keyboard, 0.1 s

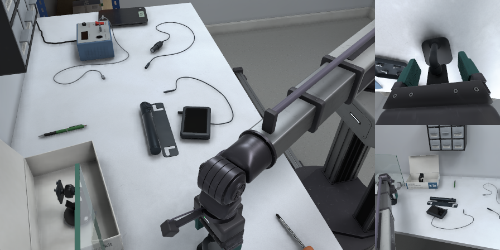R 56 655 396, 0 100 0, -54 0 84, 80. Camera 709, 0 66 75, 100 0 0

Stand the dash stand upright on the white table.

> x40
